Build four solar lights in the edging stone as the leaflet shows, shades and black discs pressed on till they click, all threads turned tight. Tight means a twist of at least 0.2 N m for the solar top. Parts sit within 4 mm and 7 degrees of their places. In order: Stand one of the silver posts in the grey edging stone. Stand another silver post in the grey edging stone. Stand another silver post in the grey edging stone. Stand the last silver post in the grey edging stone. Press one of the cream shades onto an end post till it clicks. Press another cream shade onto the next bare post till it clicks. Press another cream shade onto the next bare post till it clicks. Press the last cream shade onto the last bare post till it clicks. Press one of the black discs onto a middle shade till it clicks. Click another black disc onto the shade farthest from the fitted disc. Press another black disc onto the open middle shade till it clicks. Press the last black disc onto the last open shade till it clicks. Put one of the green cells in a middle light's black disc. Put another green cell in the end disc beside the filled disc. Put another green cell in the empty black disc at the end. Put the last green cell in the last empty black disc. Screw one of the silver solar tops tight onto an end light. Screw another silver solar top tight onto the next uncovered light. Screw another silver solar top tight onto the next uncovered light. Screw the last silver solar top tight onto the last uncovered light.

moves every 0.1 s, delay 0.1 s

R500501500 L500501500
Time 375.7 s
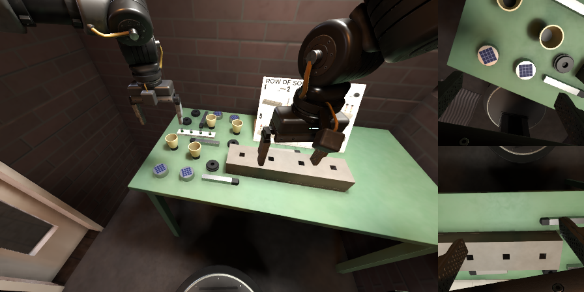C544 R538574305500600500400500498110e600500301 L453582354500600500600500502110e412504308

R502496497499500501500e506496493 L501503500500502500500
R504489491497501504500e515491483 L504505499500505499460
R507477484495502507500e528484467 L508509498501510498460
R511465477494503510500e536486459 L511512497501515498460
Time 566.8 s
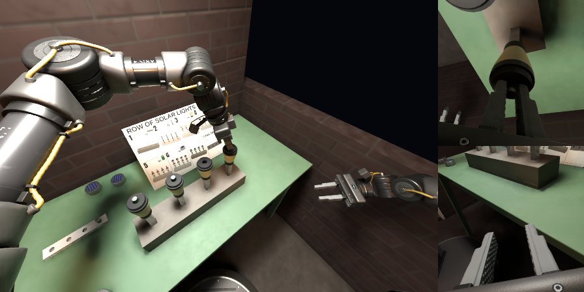C544 R594645324405532505502492600035e652573267 L510608352531595503488500599012e432533325

hold
L499501500500500500516
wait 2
L500501500
hold
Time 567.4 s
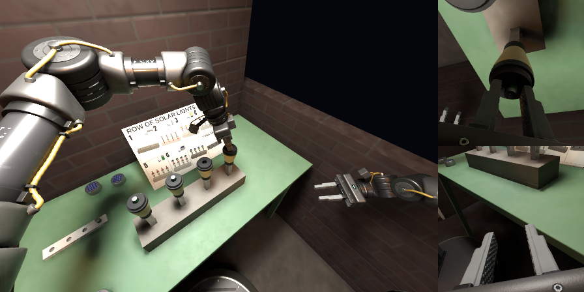C544 R594645324405532505502492600035e652573267 L510608352531595503488500599028e432533325

hold
L496491500
L490482499
L473479498500499501500
L457486496500499502510
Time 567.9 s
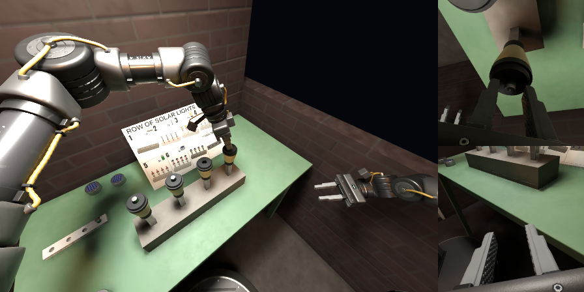C544 R594645324405531505502492600035e652573267 L507604352531595503488500599028e428530323

L445496495501499503500
L442506494501499503500
L442513492500499503500
L444515490500499503500
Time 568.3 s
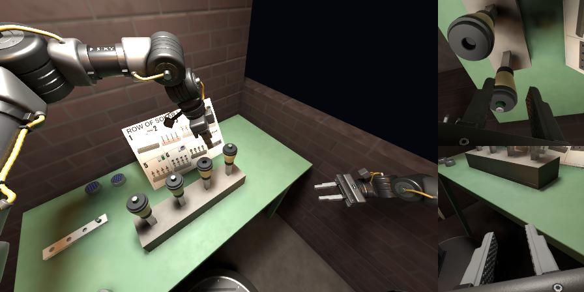C544 R594645324405532505502492600035e652573267 L484603350527596505486498599038e409529320

L444517488500499504500
L444518487500499504500
L445519486500499504500
L446519485500499504500e460506480
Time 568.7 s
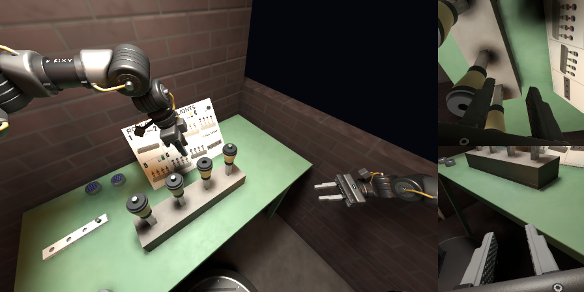C544 R594645324405531505502492600035e652573267 L461610345523597506485497599038e391533314

L446519484499500504500e460506478
L447519483499500504500e462508477
L447521481499500504500e462510475
L447522480499500504500
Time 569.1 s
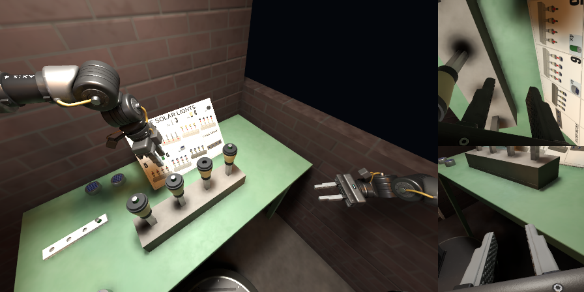C544 R594645324405532505502492600035e652573267 L443616339518598506485497599038e376536305

L448522479499500504500
L448522478499500504500
L450522477499500504500
L450522475499500504500
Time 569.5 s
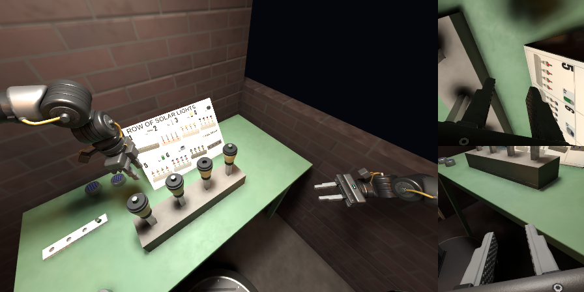C544 R594645324405532505502492600035e652573267 L419626329513599505485497599038e362542293

L451522474499500504500e473511466
L452522474499500504500
L453523472498501505500
L454524471498501505500
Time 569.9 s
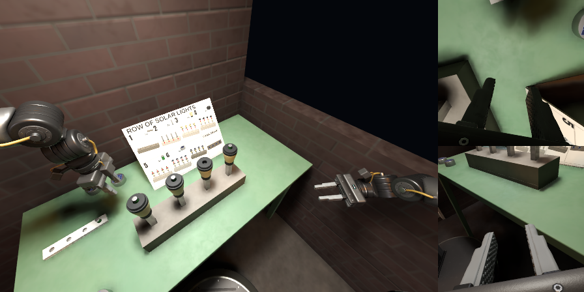C544 R594645324405532505502492600035e652573267 L400634319507600503485498599038e352548279

L456526470498501505500
L459527470498501504500
L469524476499501504500
L480520485499501503500
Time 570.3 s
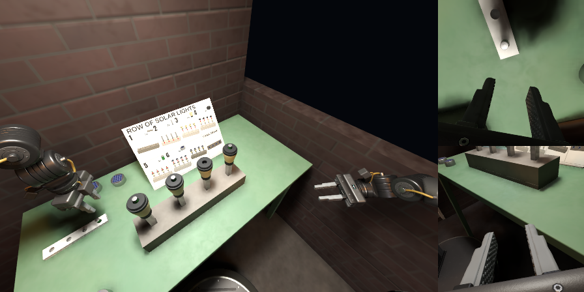C544 R594645324405532505502492600035e652573267 L386643309502600501487500599038e345554266

L491513493
hold
L500501500
hold
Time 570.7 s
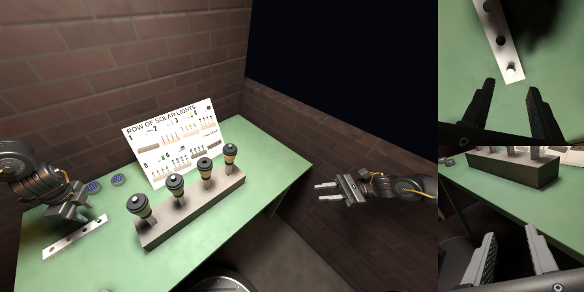C544 R594645324405532505502492600035e652573267 L382647306500600500488500599038e345555264

hold
L500509500
L500518501
L500526500
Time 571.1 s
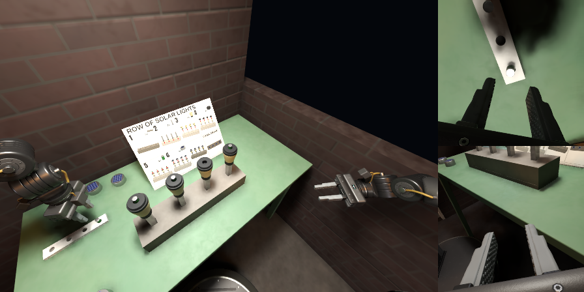C544 R594645324405532505502492600035e652573267 L382650306500600500488500599038e345556266

L500528500e503507509
L500526499e504505509
L500522500e503506506
L500517500
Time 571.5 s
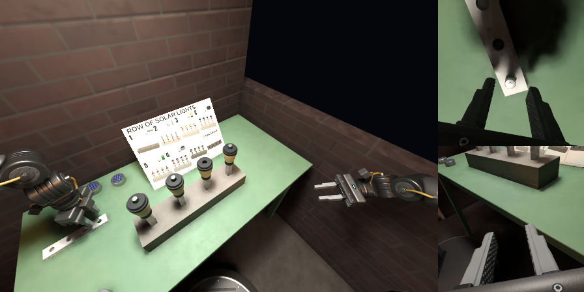C544 R594645324405532505502492600035e652573267 L382659306500600500488500599038e346559269

L500513500500500500462
L500508500
hold
hold
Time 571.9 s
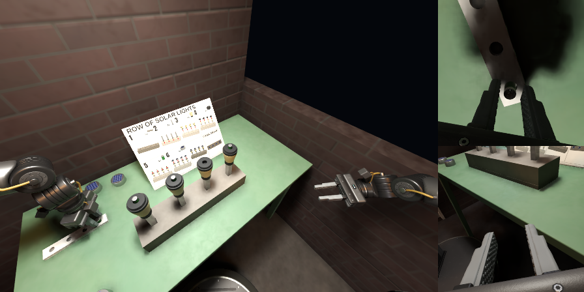C544 R594645324405532505502492600035e652573267 L382663306500600499488501599013e347561270

hold
hold
hold
L501491501
L505480504500499499500
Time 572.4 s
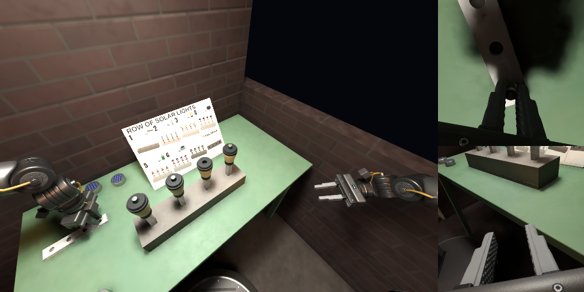C544 R594645324405532505502492600035e652573267 L382662306500600499488501599013e347560270

L519474514501499498500
L535475524501499496500
L546477530501500495500
L550479530501499495500e521486538
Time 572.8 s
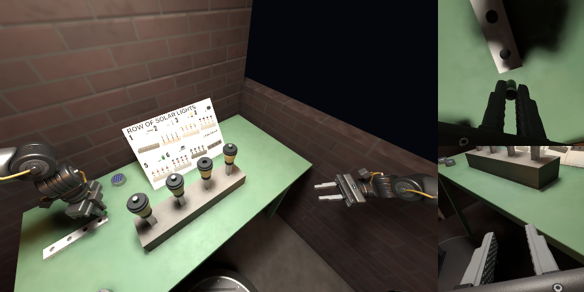C544 R594645324405532505502492600035e652573267 L396651315505600501486500599013e350556277

L550479526501499496500
L551477525501499496500
L551476523501500496500
L551476521501500497500
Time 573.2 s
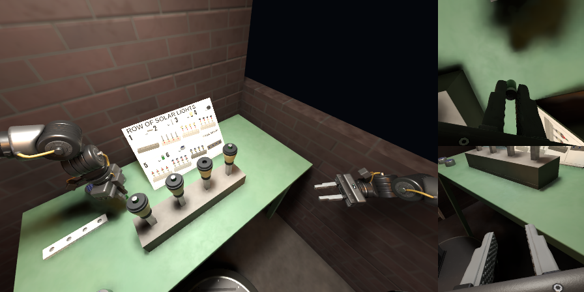C544 R594645324405532505502492600035e652573267 L416641325510599503485499599013e360551292

L551475519501500497500
L551473518501500497500
L551471516501500498500e536478529
L551471514501500498500e538477527
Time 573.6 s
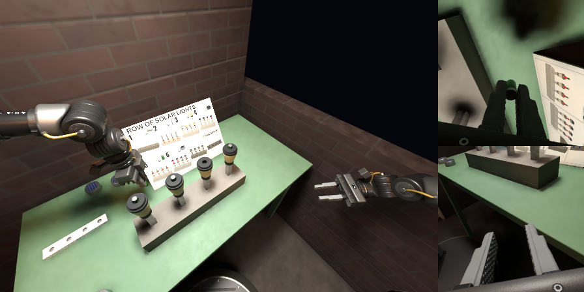C544 R594645324405532505502492600035e652573267 L437630332513599504485498599013e373544304

L552470512e540476525
L551470509501500499500
L551469508
L550468506501500499500
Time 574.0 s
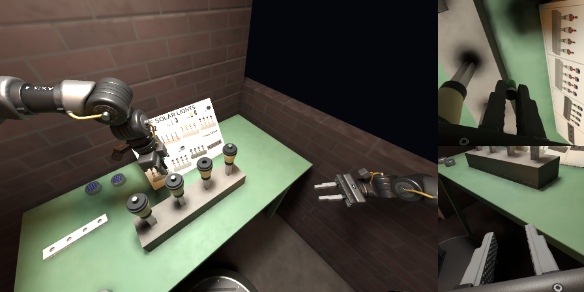C544 R594645324405532505502492600035e652573267 L454619335514599505485497599013e389535313

L550468504501501499500
L549468502501501500500
L550469499
L549471497501501500500e547469503
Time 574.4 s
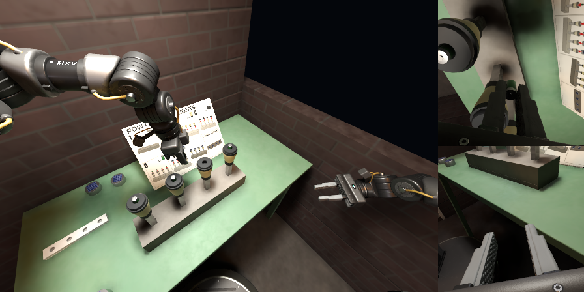C544 R594645324405532505502492600035e652573267 L475606336515599506486496599013e407526318

L539485496e539472499
L527496496500501501500
L513503497500500500500
hold
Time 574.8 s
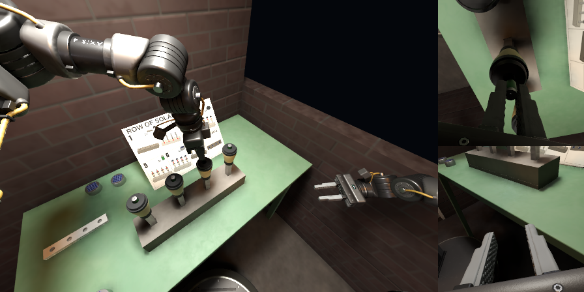C544 R594645324405531505502492600035e652573267 L487602335514599506487495599013e419519318

hold
hold
hold
L500502500
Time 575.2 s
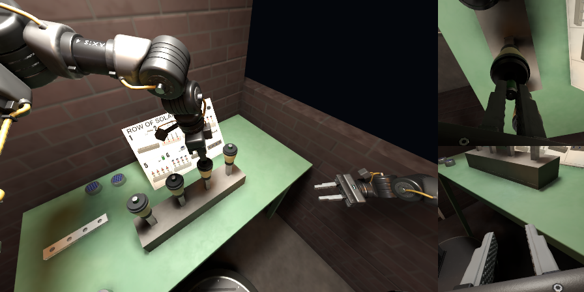C544 R594645324405532505502492600035e652573267 L487602335514599506487495599013e418519318

L499505500499500501500
L498507499498500502500
L498507499
L500507499499500501500
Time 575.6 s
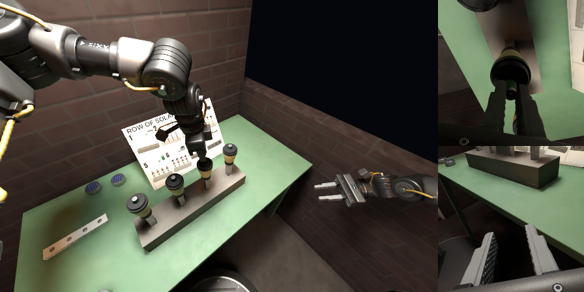C544 R594645324405532505502492600035e652573267 L486604335512599505487497599013e420520319

L500507500
L500507500
L499507500
L500507500
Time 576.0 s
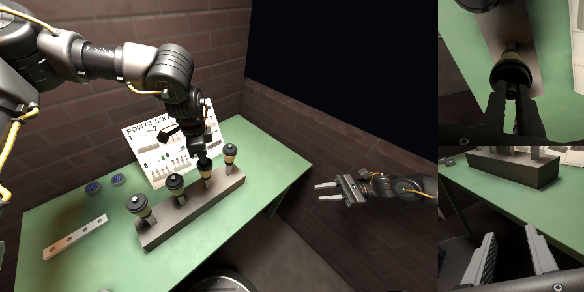C544 R594645324405532505502492600035e652573267 L486607335512599504487497599013e420522320

L500507500
L500507500
L499507500
L499505500
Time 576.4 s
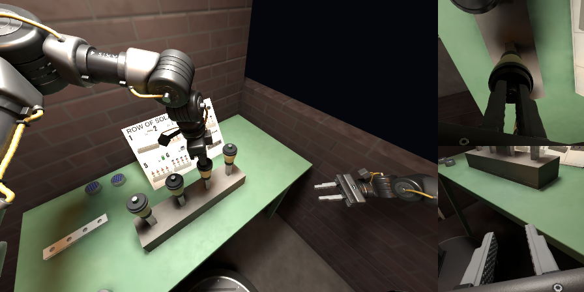C544 R594645324405532505502492600035e652573267 L486609335512599504487497599013e420523320

L500501500
L500501500
hold
hold
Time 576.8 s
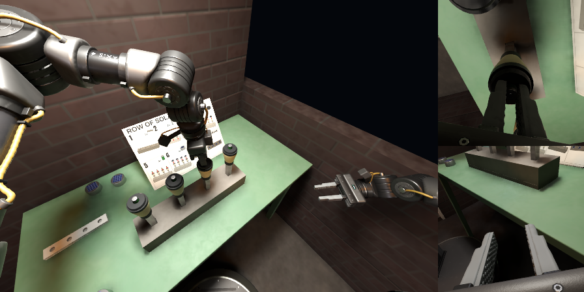C544 R594645324405532505502492600035e652573267 L486609335512599504487497599013e420523320

hold
hold
L499501500500500500516
hold
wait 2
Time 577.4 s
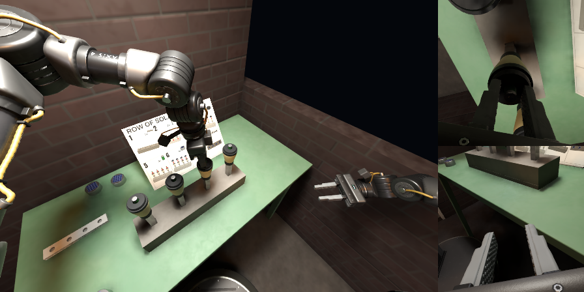C544 R594645324405532505502492600035e652573267 L486609335512599504487497599029e420523320

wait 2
L498490499
L492481500499497499540
L474482504498491499540
L455493508497485498540
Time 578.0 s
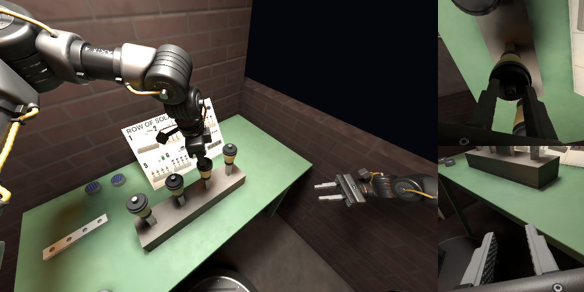C544 R594645324405531505502492600035e652573267 L484604335513599504484498599034e415520318

L442503511497481498536
L439510510496481498500
L440514509496482499500
L442516507496483500500e456511482
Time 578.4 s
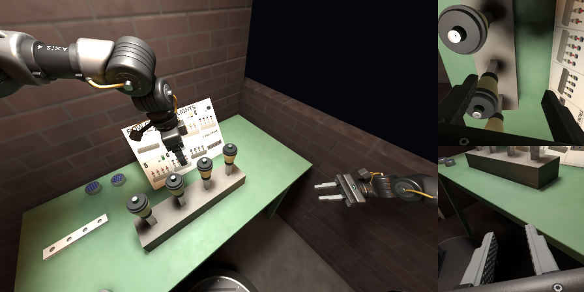C544 R594645324405532505502492600035e652573267 L460606339514599502458504591078e395525313

L442516506497484501500
L441517506497484501500
L440519505498485501500
L441521504498486501500
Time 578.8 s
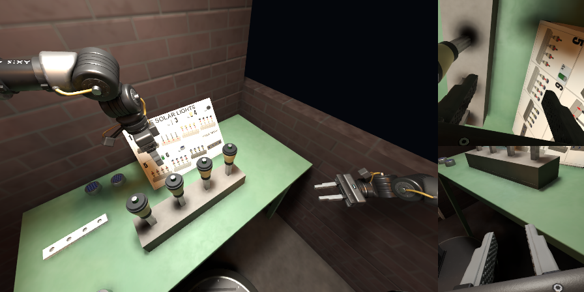C544 R594645324405532505502492600035e652573267 L439611341514599501441507580078e379530305

L441522503498486501500
L443522503498487502500
L443522502498488502500e477511481
L443523501498489503500
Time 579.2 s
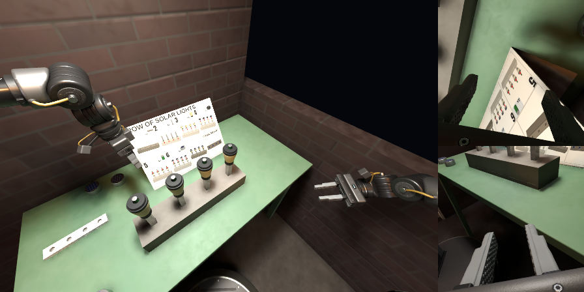C544 R594645324405532505502492600035e652573267 L416619343512599501427508568078e368537297

L442524501498489503500
L444525500499490503500
L443526500499490503500
L444526499500490503500
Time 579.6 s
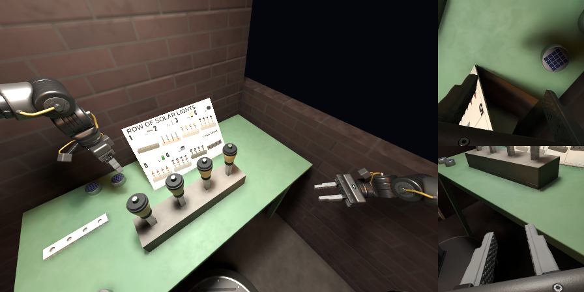C544 R594645324405532505502492600035e652573267 L393629343509600499418507556078e360543291

L444527499500491504500
L445529498500492504500
L447531498500493504500e495511495
L450533497500493504500
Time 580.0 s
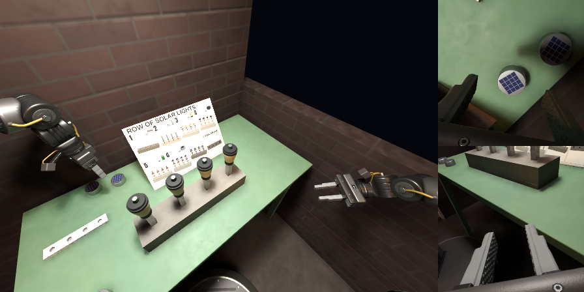C544 R594645324405532505502492600035e652573267 L368641342504600499411504545078e357549287

L462529498501494503500
L475524499501496503500
L489514500501498502500
L495507500
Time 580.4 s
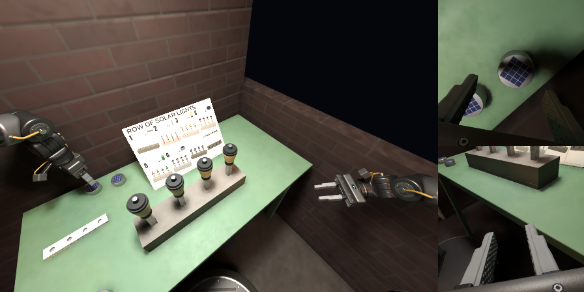C544 R594645325405532505502492600035e652573267 L357650342500600501408499540078e356553287

hold
hold
hold
L500511500
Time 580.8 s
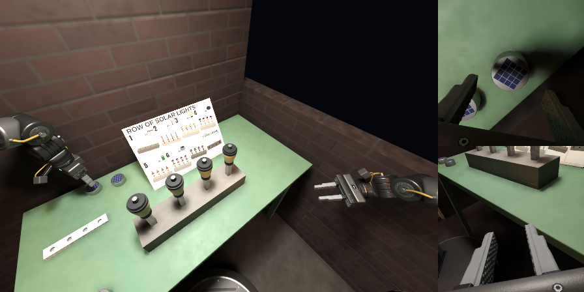C544 R594645325405532505502492600035e652573267 L356651342499600502408498540078e356553286

L500519500
L500527501
L500529501
L500528501
